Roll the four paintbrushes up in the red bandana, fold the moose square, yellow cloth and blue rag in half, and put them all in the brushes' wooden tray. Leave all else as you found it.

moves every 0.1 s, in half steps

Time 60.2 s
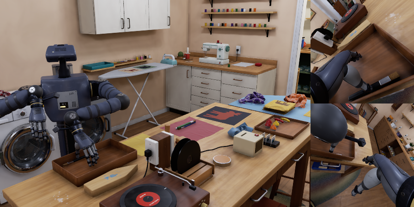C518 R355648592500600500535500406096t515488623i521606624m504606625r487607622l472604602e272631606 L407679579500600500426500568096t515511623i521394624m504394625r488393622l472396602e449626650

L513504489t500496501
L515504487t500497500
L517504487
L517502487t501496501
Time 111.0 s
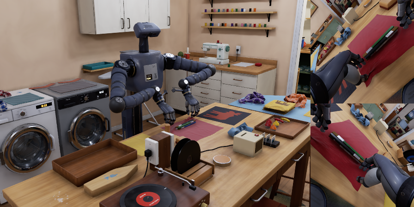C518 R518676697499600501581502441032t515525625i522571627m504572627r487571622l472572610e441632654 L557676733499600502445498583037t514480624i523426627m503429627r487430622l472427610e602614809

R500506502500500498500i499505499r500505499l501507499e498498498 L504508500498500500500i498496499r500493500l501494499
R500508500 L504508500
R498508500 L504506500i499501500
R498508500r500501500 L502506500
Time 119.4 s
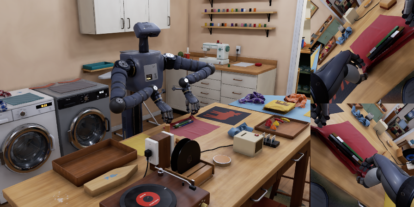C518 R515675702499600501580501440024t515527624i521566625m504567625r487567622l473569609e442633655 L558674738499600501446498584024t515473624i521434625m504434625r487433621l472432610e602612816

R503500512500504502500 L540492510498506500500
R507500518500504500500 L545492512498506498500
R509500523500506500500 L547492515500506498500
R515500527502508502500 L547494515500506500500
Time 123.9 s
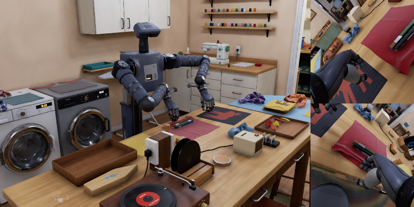C518 R527680731496600505561506421038t515521624i522574625m504574625r487574622l473576609e485637673 L585672744500600500455500589024t515473624i521434625m504434625r487433621l472432610e596601841

R504470496498500500500i499501500m500500501e527454489
R509468484496498498500i499499500m500499500e523444483
R516470473496496498500m500499500e511440475
R520476463498494498500e496448470
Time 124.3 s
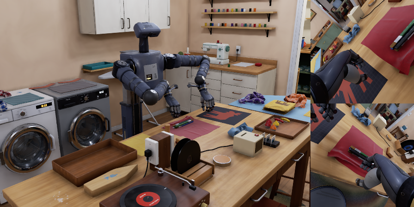C518 R530674727498600503563504422038t515520624i521574625m504574625r487574622l473576609e490626670 L585672745500600500455500589024t515473624i521434625m504434625r487433621l472432610e596601841

R524482457498492498500
R526488455498492498500
R529494453498492498500
R531502454498494498500
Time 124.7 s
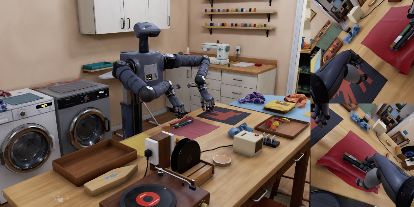C518 R536672717499600501567502426038t515520624i521574625m504574625r487574622l473576609e485619663 L585672744500600500455500589024t515473624i521434625m504434625r487433621l472432610e596601841

R530504456498494498500e481480483
R528508461498496498500e485482485
R524514467498496498500
R515524479
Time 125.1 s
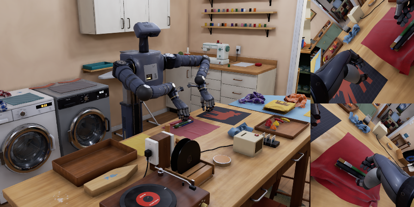C518 R542674709500600500570500428038t515520624i521574625m504574625r487574622l473576609e481615659 L585672744500600500455500589024t515473624i521434625m504434625r487433621l472432610e596601841

R504530492
R500528498
R500524500
R500520500
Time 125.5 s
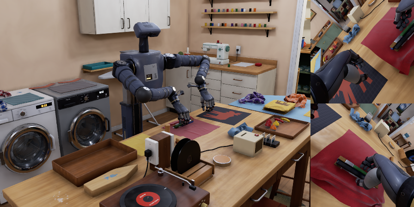C518 R542680708500600500570500428038t515520624i521574625m504574625r487574622l473576609e480619660 L585672745500600500455500589024t515473624i521434625m504434625r487433621l472432610e596601841

R500514500
hold
hold
R500500502
hold
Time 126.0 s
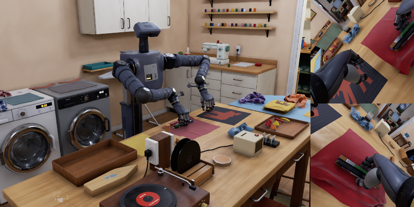C518 R542682708500600500570500428038t515520624i521574625m504574625r487574622l473576609e480620660 L585672744500600500455500589024t515473624i521434625m504434625r487433621l472432610e596601841

R500500500
R502500498
R504500494
R504500492
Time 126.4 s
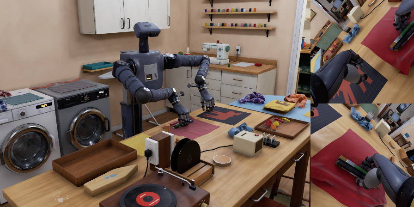C518 R543682708500600500570500428038t515520624i521574625m504574625r487574622l473576609e480620660 L585672744500600500455500589024t515473624i521434625m504434625r487433621l472432610e596601841

R506500492
R511498491
R511498489e502488496
R511500489
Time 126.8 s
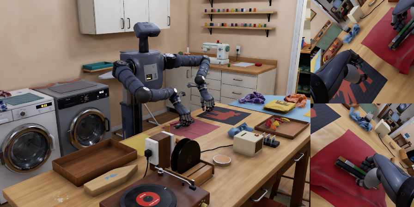C518 R545682706500600500570500428039t515520624i521574625m504574625r487574622l473576609e480618659 L585672744500600500455500589024t515473624i521434625m504434625r487433621l472432610e596601841

R511500489
R511500489
R509500488
R506500492
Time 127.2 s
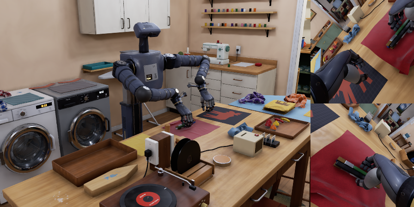C518 R547682703500600500570500428039t515520624i521574625m504574625r487574622l473576609e480618659 L585672744500600500455500589024t515473624i521434625m504434625r487433621l472432610e596601841

R506500494
R506500494
hold
hold
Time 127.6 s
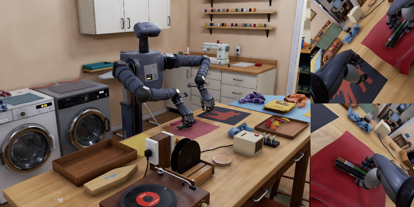C518 R548682702500600500570500428039t515520624i521574625m504574625r487574622l473576609e480618659 L585672744500600500455500589024t515473624i521434625m504434625r487433621l472432610e596601841

hold
R498494500 L496500500
R496486502 L492500498
R496480504 L490502497
R496476502 L488502497
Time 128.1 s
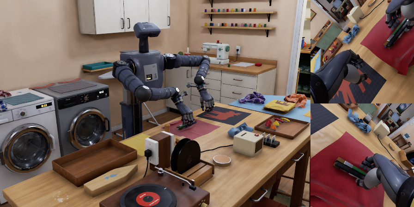C518 R548679702500600500570500428039t515520624i521574625m504574625r487574622l473576609e479617659 L584672744500600500455500589024t515473624i521434625m504434625r487433621l472432610e596601841

R496472500 L486502497
R498472500 L486502497
R498482500
hold
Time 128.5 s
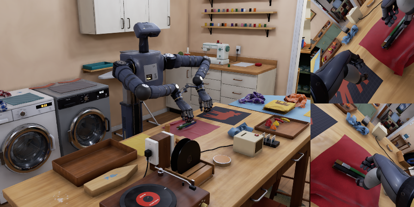C518 R547674702500600500570500428039t515520624i521574625m504574625r487574622l473576609e479614658 L581672744500600500455500589024t515473624i521434625m504434625r487433621l472432610e596602839

L498500500
hold
Rt500504500i500497500m500496500r500496500l500495500 Lt500499500r500501500l500501500
R494500500500498500500i500496500m500495500r500495500l500494500 L494500498i500501500m500501500e504494496
R486498499500496500500t500504500m500495500r500495500l500495500 L488502495
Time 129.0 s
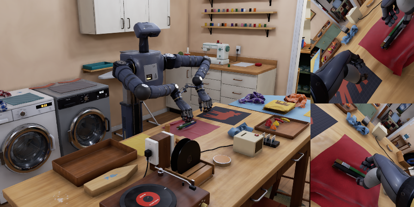C518 R547674702500600500570500429033t515523624i521571625m504570625r487571622l472572609e479614657 L580673744500600500455500589023t515472624i521434625m504434625r487434621l472432610e597602839

R476496497502494500500t500504500i500497500m500495500r500495500l500496500e479492487 L482502493
R470496496502492500500i500497500e473488482 L474504493500500502500
R462496498502488498500t500503500i500497500e463490480 L466504490500502504500
R456498498502486498500t499500500i500501500e455492480 L459504488
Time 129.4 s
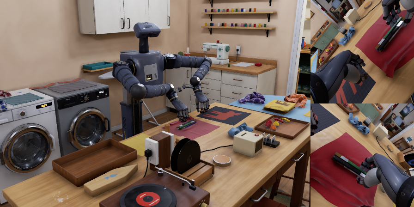C518 R539673702501600501576500435024t515527624i521567625m504565625r487566622l472568609e473612654 L574674741498600500456499590022t515472624i521435625m504435625r487434621l472432610e598603835

R450500499504486500500t500506499i500498500m500498500 L453506485500502502500
R450500501504486500500t500501500m500500501 L451508483500500504500
R452500505504486500500t500504499i500499500m500499500 L449508483500500504500
R456502508502486500500t500498501i500499501m500501500 L449508483
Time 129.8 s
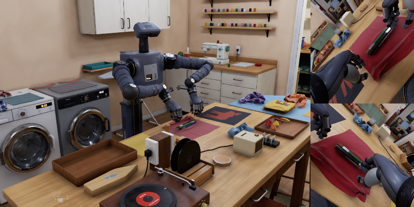C518 R528673702501600504582502443020t515530624i521566625m504565626r487566622l472568609e462611650 L563675738496600500456498590022t515472624i521435625m504435625r487434621l472432610e600607826

R459506510502488500500 L451508485500500502500
R461510514504490498500i500499500 L451506485e507518446
R463512514502490500500 L453506485500500502500
R467514510502490500500e474502497 L459508486500500502500
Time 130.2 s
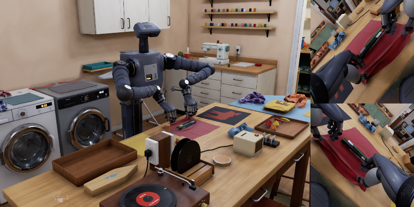C518 R520675705501600506587502450023t515528625i521565625m504565626r487566622l472568609e454612648 L552677734494600500456498590022t515472624i521435625m504435625r487434621l472432610e602612814

R477522509e484506499 L470514490500500502500
R486526505500496500500 L480518495
R494524504 L490520497
R498522500 L498520500
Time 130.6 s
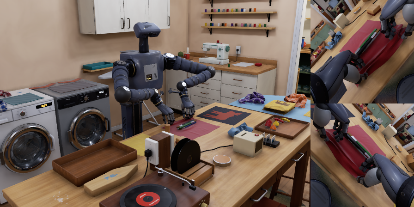C518 R517681706501600506588502453023t515528625i521565625m504565626r487566622l472568609e451615648 L548681733494600500456497590022t515472624i521435625m504435625r487434621l472432610e601617808

R500518500 L500518500
R500514500 L502512500
L500506502
hold
